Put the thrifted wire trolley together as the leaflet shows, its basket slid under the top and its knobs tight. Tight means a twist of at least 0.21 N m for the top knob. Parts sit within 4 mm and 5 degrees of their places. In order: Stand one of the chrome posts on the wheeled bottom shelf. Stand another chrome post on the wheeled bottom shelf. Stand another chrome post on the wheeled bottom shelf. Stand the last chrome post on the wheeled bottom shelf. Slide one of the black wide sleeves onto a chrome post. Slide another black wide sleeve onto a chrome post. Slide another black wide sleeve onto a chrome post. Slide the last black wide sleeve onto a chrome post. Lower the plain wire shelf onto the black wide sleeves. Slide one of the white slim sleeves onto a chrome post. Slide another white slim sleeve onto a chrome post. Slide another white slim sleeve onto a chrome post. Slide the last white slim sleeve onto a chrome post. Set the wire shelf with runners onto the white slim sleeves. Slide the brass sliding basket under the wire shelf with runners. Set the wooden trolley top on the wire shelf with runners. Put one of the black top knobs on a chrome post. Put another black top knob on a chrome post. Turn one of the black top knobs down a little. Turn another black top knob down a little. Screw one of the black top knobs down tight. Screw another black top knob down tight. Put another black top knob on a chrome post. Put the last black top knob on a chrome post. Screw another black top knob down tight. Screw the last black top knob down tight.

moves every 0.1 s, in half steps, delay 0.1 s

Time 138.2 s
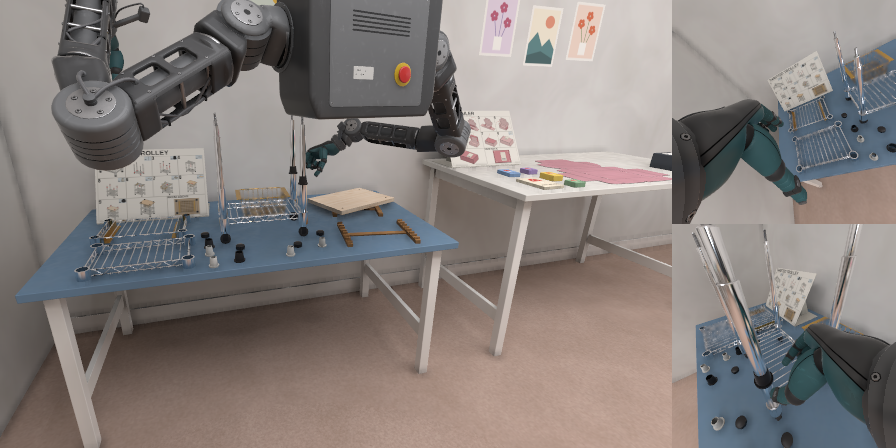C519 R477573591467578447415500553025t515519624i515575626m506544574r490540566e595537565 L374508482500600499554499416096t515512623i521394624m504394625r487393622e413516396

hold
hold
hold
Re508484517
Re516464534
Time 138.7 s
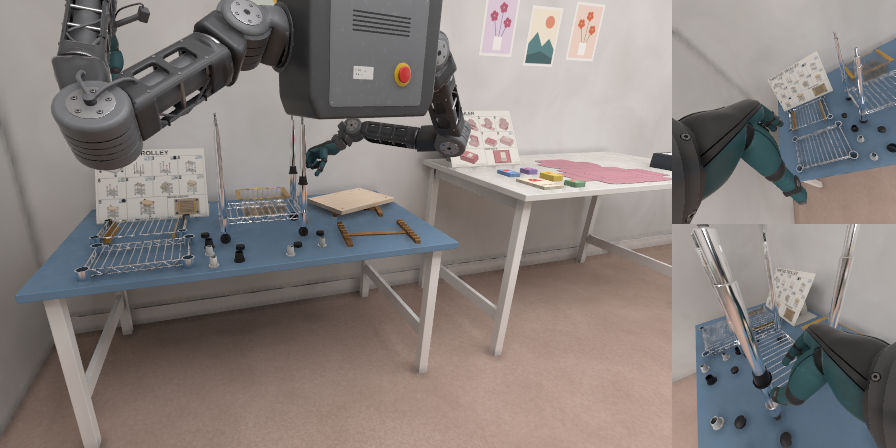C519 R477573591467578447415501553025t515519624i515575626m506544574r490540566e595537565 L374508482500600499554499416096t515512623i521394624m504394625r487393622e413516396

Re519450546
Re515448544
Re512450541
Re509452538
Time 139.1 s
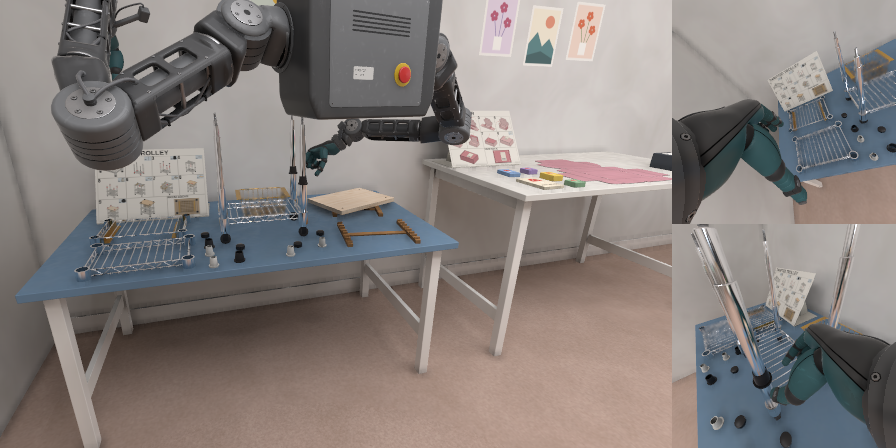C519 R477573591468578447415501553025t515519624i515575626m506544574r490540566e598529572 L374508482500600499554499416096t515512623i521394624m504394625r487393622e413516396

R501500501e505458531
Re503476517
hold
hold
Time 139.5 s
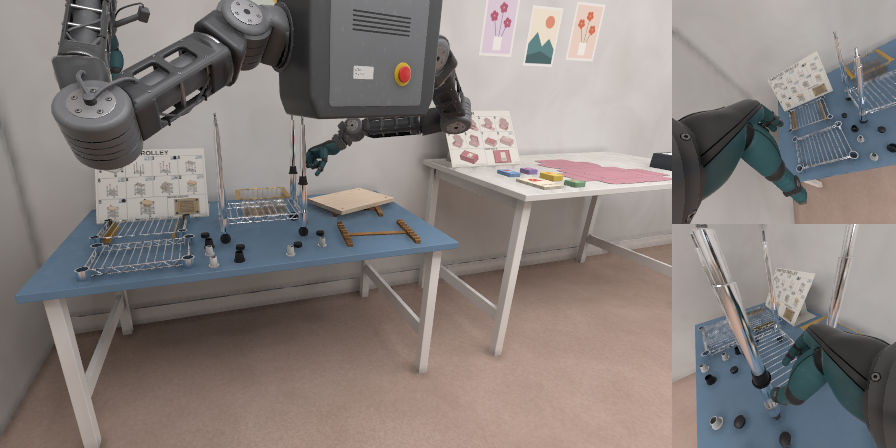C519 R477573591468578447415501553025t515519624i515575626m506544574r490540566e599521578 L374508482500600499554499416096t515512623i521394624m504394625r487393622e413516396

hold
hold
R516508499
R537518498
R568534495500498500500
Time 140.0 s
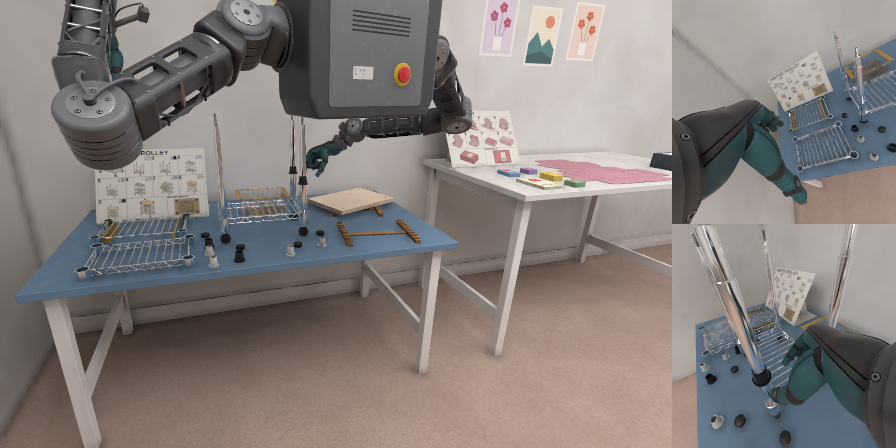C519 R479574591467578447415501553025t515519624i515575626m506544574r490540566e600521578 L374508482500600499554499416096t515512623i521394624m504394625r487393622e413516396

R592548494
R602556490499496501500
R596558482
R561554460499496501500
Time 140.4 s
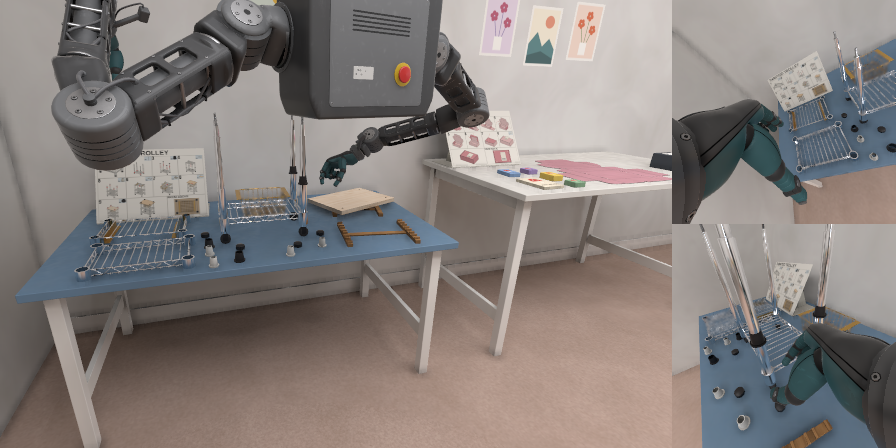C519 R496583590468578446414500551025t515519624i515575626m506544574r490540566e610514574 L374508482500600499554499416096t515512623i521394624m504394625r487393622e413516396

R519550437500496500500
R473546412500496500500
R448542397
R434538389500496500500
